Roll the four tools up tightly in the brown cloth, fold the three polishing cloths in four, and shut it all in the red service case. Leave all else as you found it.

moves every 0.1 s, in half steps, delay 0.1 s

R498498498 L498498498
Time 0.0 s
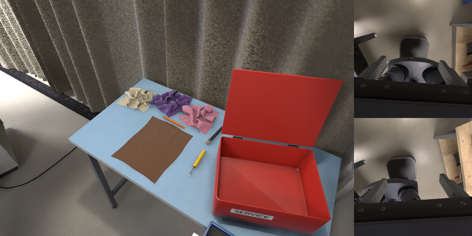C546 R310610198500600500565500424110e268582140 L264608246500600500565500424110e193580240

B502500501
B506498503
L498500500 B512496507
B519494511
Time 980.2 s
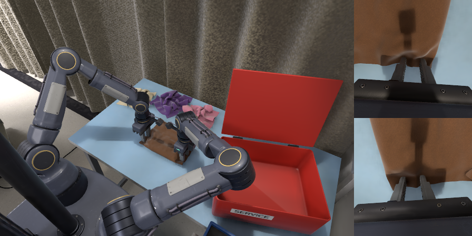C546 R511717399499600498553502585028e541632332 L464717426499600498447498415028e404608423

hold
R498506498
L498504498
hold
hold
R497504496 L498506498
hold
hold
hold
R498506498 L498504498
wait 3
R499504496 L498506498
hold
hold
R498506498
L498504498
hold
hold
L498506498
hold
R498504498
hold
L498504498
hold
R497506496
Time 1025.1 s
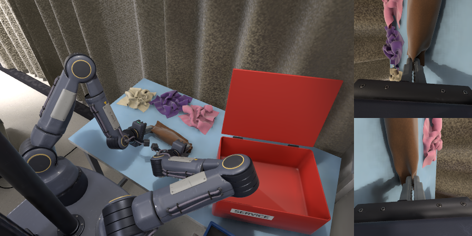C546 R514708406546550573527413542004e544637329 L470708434546550573473586457003e421607413

R489502486 L489504486498500500500
R491502485 L489504486
R489502484498500500500 L489502486498500502500
R489504484 L489504486498500502500
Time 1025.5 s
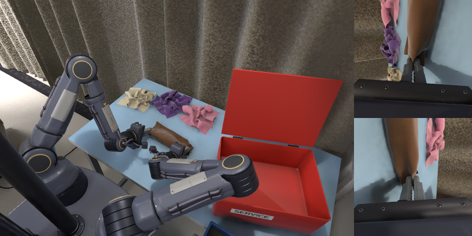C546 R513709403546551573527414543004e544637330 L468709431546551573473586457003e421607413

R489502486496502503500 L489504486496500503500
R489504486 L487504484
R489502486496500503500 L487502486496500503500
R489502486 L489502486496500503500
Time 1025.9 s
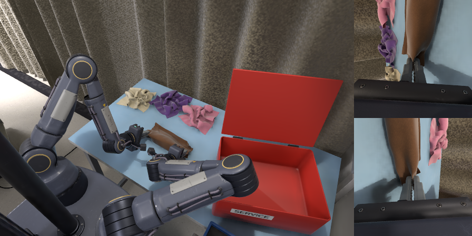C546 R511710401546553571529415545004e544637330 L466710429545553572471585455003e422607412

R492500489498500500500 L492502489
R495502493498500500500 L495502493498500500500
L497500496
L498498498
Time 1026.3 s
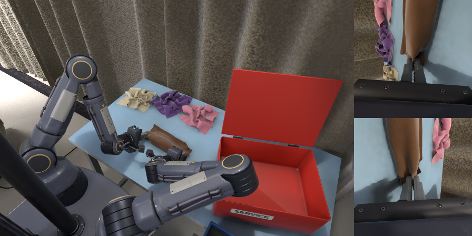C546 R510711398545555570530417547004e544637330 L465711427544556570470583453003e422607412

R498498498
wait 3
L498498498500500500510
L498500498500500500505
L498500498500500500509
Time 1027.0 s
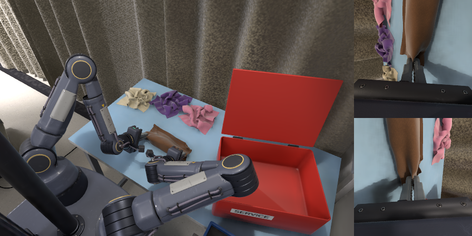C546 R510711398545555570530417547004e544637330 L465711426544556570470583453003e421606412

hold
L498498500
hold
hold
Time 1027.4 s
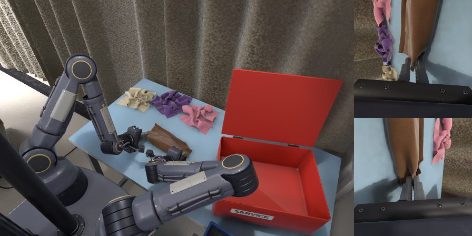C546 R510711398545555570530417547004e544637330 L465711426544556570470583453012e421607412

hold
hold
L498498498500500500511
L497496496496500503500
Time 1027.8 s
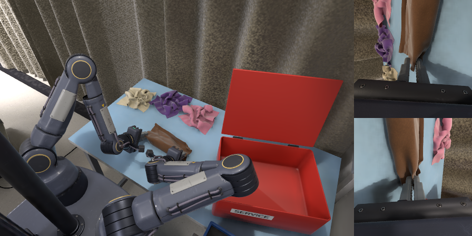C546 R510711398545555570530417547004e544637330 L465711426544556570470583453012e421607412

L495494495491500506508
L495488495483500509500
L493486493476498514507
L493486495473498517500
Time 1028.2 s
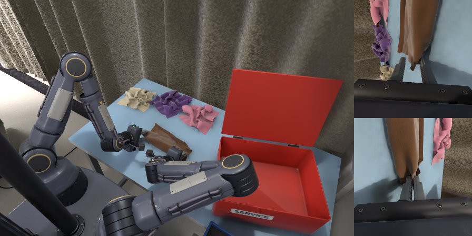C546 R510711398545555570530417547004e544637330 L464709426541564565466577446037e414600410

L495488497469500520507
L496490501469500520500
L498490502469500520506
L498490502469500520500
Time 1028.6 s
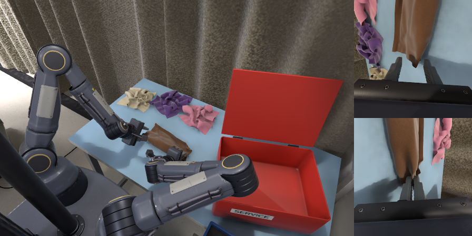C546 R510711398545555570530417547004e544637330 L463707425530581550457559431051e403593406

L500490502469500518500
L500492502469500518500
L500496502467500520504
L500500502467502520500
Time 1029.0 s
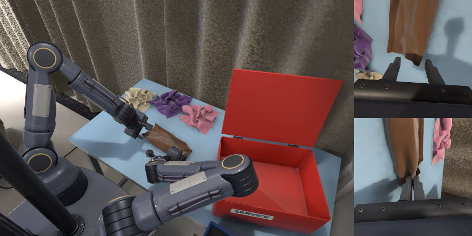C546 R510711398545555570530417547004e544637330 L464705426519593531451536421055e398595410

L501500504469502520500
L501502504471502519500
L500502502473500517500
L500500500478500512500
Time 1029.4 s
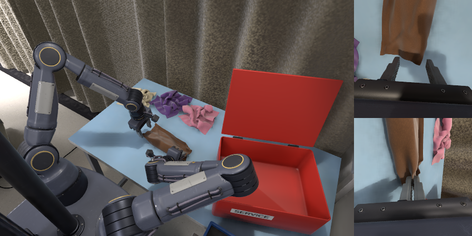C546 R510711398545555570530417547004e544637330 L465706427506599509447511416055e399601418

L500498500485500509500
hold
hold
L498500498500500500500
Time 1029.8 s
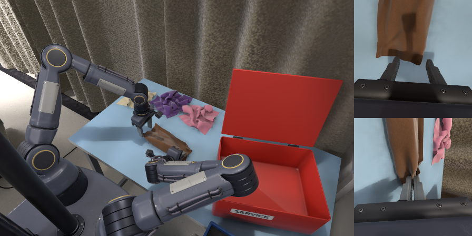C546 R510711398545555570530417547004e544637330 L465706428501600500447501415055e399604421

hold
R498498500500500500510
R498498500500500500504
R498498498500500500508
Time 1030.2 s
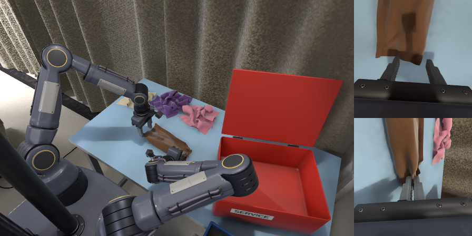C546 R509711398544556570530417547004e544637330 L465706428500600500447500415055e399604421

hold
hold
hold
hold
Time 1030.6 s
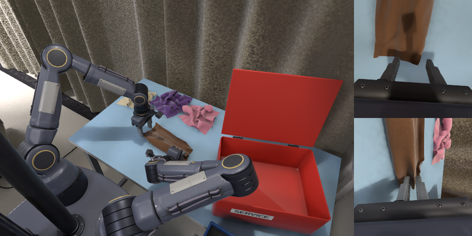C546 R509711398544556570530417547012e544637330 L465706428501600500447500415055e399604421

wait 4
R500496498496500503508
R497494496491500506512
R497490492483500509500
R496486490476500514515
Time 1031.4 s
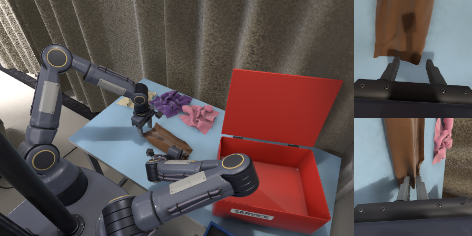C546 R509710398543559568531419549012e543634328 L465706428501600500447500415055e399604421

R499486492471500517500e473428462
R499486494469500520503
R502488498469500520500
R502488500469500520500
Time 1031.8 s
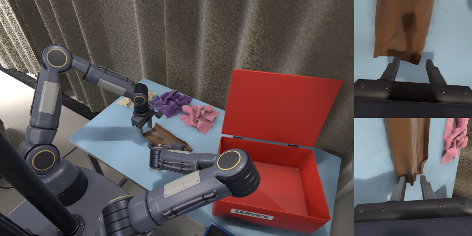C546 R509708396535577553541436565030e536617321 L465706427500600500447500415055e399604421

R504488501469500522500
R504488501469500522500
R505490503469500522500
R505494503467500520503
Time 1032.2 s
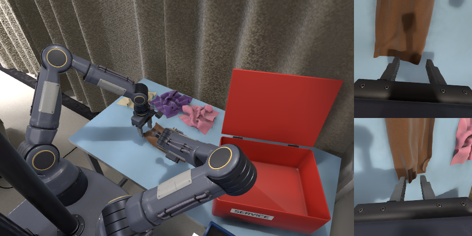C546 R511705397522591535548458577030e532612319 L465706428501600500447501415055e399604421

R505498505467500520500
R505500505469500520500
R507500505471500519500e520540533
R507500505473500517500
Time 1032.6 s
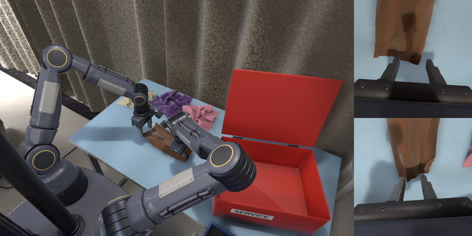C546 R512705399509599514553484583033e535618325 L465706428501600500447501415055e399604421

R505500505478500514500
R501500504485500509500
hold
hold
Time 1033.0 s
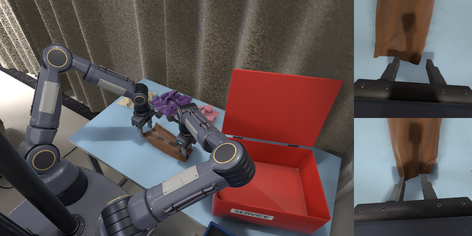C546 R513705400500600500553500585033e537622329 L465706428501600500447501415055e399604421

hold
hold
L498498500500494500500
R500498498500500500503 L498498500500488500500
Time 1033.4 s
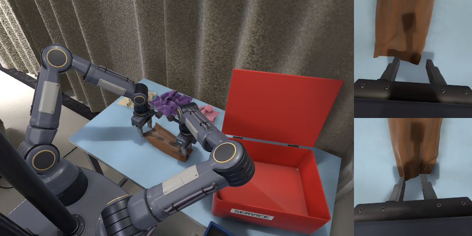C546 R513705400500600500553500585033e537622329 L465706428500600500448500415055e399604421

L500498500500478500500
R497498496 L500498500500468500500
L498498500500462500500
R495500497 L498498498500460500500
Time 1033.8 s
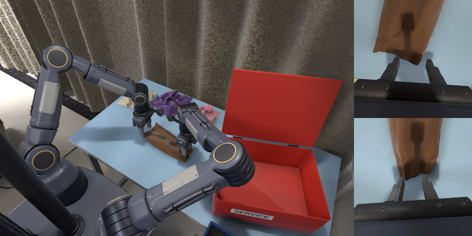C546 R513705399500600500553500585036e537622329 L465706428500600500466500406055e400603419

L500498498500460500500
R497498496500500500503 L500498498500460500500
R497498496 L500498500500460500500
R495498497 L498498500500462500500
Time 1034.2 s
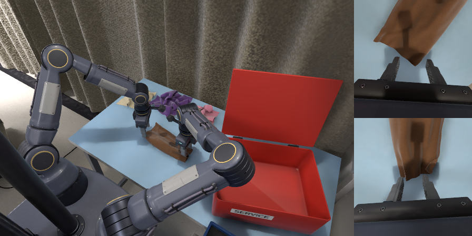C546 R513705399500600500553500585039e537622329 L465706428500600500491500400055e402602418

L498498500500462500500
R496498499500500500503 L500498498500460500500
L500498500500458500500
R497500496 L500498500500460500503
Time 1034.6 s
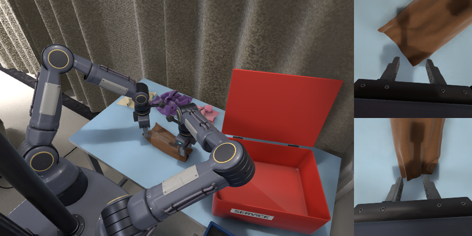C546 R512705399500600500553500585042e537621329 L465705428500600500523500403055e403600415

R497500496 L498498500500460500500
R495500497 L498498498500460500500
L500498498500460500500
R495498497500500500504 L500498498500460500500
